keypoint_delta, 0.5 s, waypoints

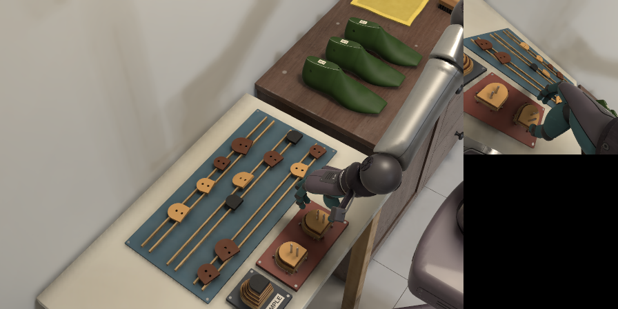R 119 1136 738, -1 100 1, -79 -2 61, 53, tips 15 13 125, 24 81 126, 6 81 125, -10 41 58, -22 40 52. Base. Camera 1211, -5 78 62, 100 6 0

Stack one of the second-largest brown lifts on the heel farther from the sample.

R439474588498500507498500492t500501500i499499500m500500500r500499507l502498506
